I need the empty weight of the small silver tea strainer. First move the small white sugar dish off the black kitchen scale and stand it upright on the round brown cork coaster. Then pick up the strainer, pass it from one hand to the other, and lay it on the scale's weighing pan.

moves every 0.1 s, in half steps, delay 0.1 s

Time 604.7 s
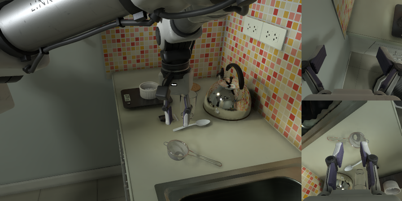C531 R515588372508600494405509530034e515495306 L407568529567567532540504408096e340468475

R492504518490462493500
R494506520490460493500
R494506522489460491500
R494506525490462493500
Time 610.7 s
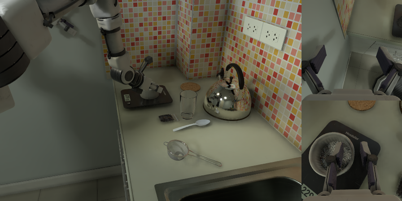C531 R503618472556559558572500430034e461509424 L406568529567567532540504408096e340467475

hold
R500498494500500500466
hold
R500498497
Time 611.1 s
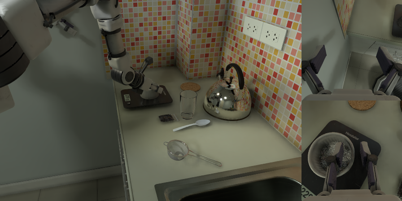C531 R503619472556559558572500430032e461510424 L406568529567567532540504408096e340467475

hold
hold
hold
hold
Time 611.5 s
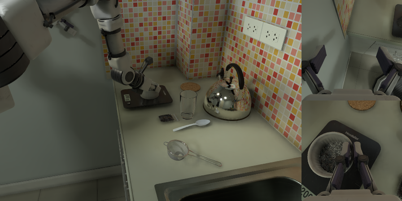C531 R503619472556559558572500430007e461510424 L406568529567567532540504408096e340467475

hold
hold
hold
R500490497
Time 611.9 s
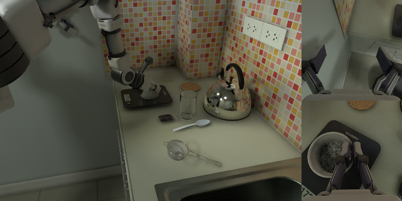C531 R503619472556559558572500430007e461510424 L406568529567567532540504408096e340467475

R501480499
R506464500 L499498496
R511454503501502499500
R527460508
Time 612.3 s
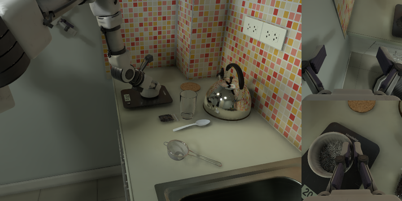C531 R504615473556559558572500430007e460507424 L406568529567567532540504408096e340467475

R542474515500504500500
R563488526501504501500
R576494533503506500500
R584496536503506500500
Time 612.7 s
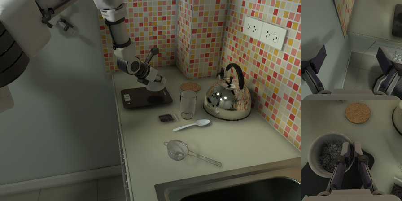C531 R511610476558559556570500429007e465504421 L406568529567567532540504408096e340467475

R583496535501506499500
R571494529500506500500
R557494523501506501500
R538496517
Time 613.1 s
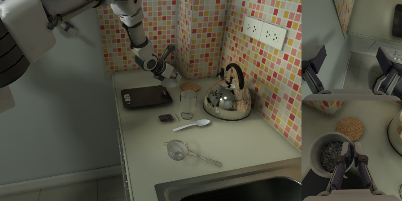C531 R528610484560559553567500425007e474510419 L406568529567567532540504408096e339467475

R524496510
R510496502501500499500
hold
hold
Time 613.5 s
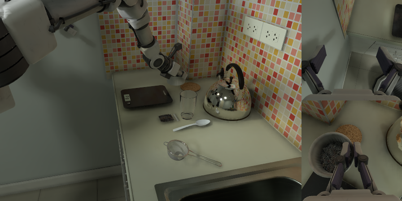C531 R534610487561559553566500424007e477513418 L406568529567567532540504408096e339467475

hold
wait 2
R507498502
R521498508501502501500
R543498517501504501500
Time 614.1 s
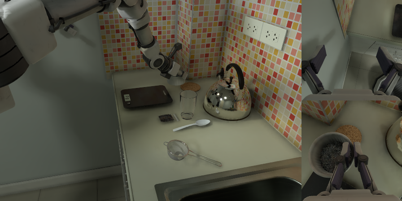C531 R534610487561559553565500424007e477513418 L406568529567567532540504408096e339467475

R559498524501506501500
R569500529501506499500
R567504527501506499500
R549516520
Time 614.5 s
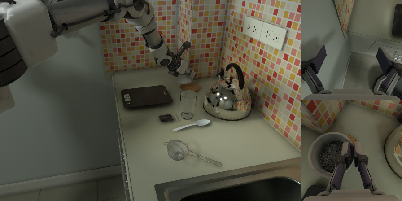C531 R545610492563560550562500422007e482522417 L406568529567567532540504408096e339467475

R528528512503502500500
R511534503
R502536496
R496530493
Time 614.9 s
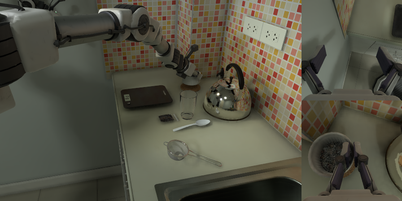C531 R553616496564560549561500420007e484537415 L406568529567567532540504408096e339467475

R496520493
R494510494
R496506493
hold
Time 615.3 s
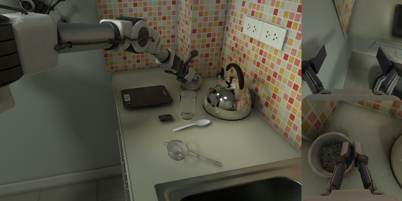C531 R554621497564559549561501421007e483544414 L406568529567567532540504408096e339467475

hold
hold
hold
R495498491
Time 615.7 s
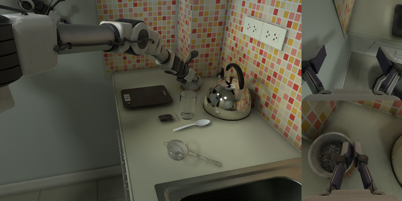C531 R554621497564559549561501421007e483545414 L406568529567567532540504408096e339467475

hold
R496496493500500500500
hold
hold
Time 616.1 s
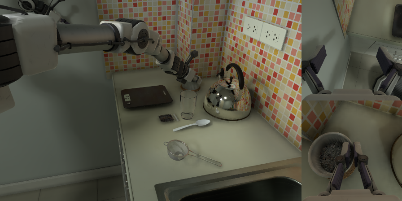C531 R554621497564559549561501420007e483545414 L406568529567567532540504408096e339467475

hold
R497496491500500500527
hold
hold
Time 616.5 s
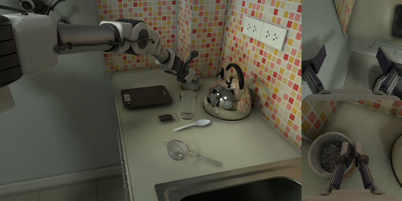C531 R554621497563559549561501421017e483545414 L406568529567567532540504408096e339467475

R495496491
hold
R495498491
R495498491499500499500
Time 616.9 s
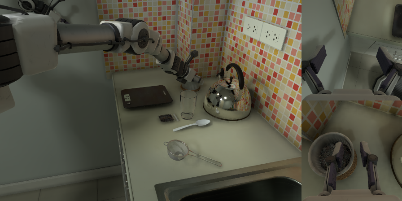C531 R554621497563559549561501421034e483545414 L406568529567567532540504408096e339467475

R492488488
R486474486
R478456480
R470442474
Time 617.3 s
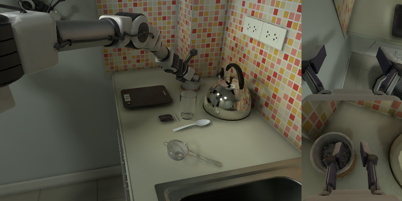C531 R552619496564559549561500421034e483541415 L406568529567567532540504408096e339467475

R467436471500500503500
R467440471498502504540
R462458475495504513540
R457476478492506521540
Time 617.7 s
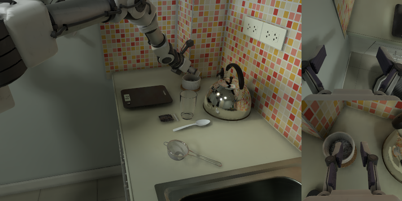C531 R546607492563560549560501420040e482521416 L406568529567567532540504408096e339467475

R447490479494508531540
R440498474493508537522
R436500467493506539500
R436502462495504538500
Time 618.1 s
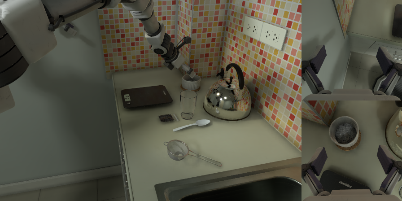C531 R536605488551575543555510417096e479510416 L406568529567567532540504408096e340467475

R443502460499502531500
R451502463501502524500
R460502466501502518500
R460504466501500518500
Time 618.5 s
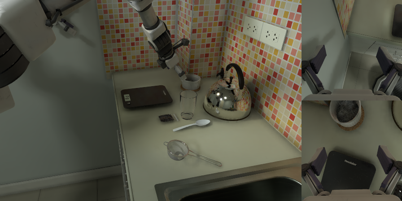C531 R526606482536584541551519416096e478502415 L406568529567567532540504408096e339467475

R460506466502500517500
R449506449504506518500
R434510428508512520500
R436514418508516514500
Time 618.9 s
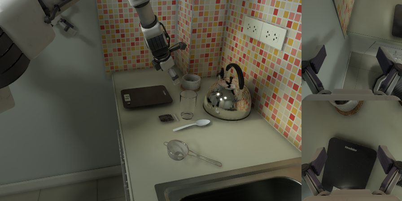C531 R517606476527587542545527415096e477496413 L406568529567567532540504408096e339467475

R454516417506518503500
R472516424500520497500
R482512426497520494500
R488516409495524489500
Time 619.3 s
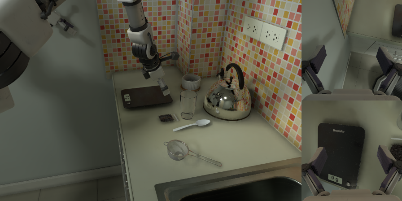C531 R509609460531586542534531411096e475490411 L406568529567567532540504408096e339467475

R491514389489530483500
R497512381486532480500
R499506380484532480500
R500504378484532480500
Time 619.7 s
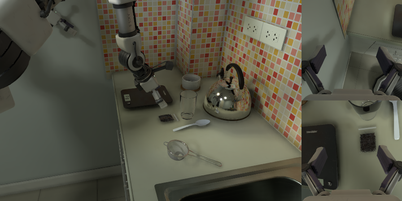C531 R508612439547584529518522404096e472489412 L406568529567567532540504408096e340467475

R500500381482532481500
R500498381482534481500
R502494383482534481500
R499492383482536481500
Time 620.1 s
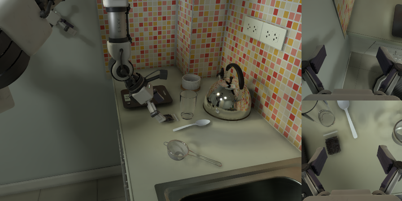C531 R508611415561579508499510401096e471490413 L406568529567567532540504408096e340467475

R496490388483536483500
R494488398486534486500
R495488416489528488500
R494492442492520491500
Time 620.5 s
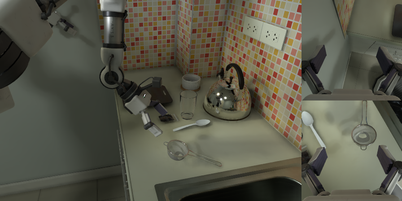C531 R507609394568572485477502403096e472492414 L406568529567567532540504408096e340467475

R497496467494512494500
R498498486
hold
R500500497
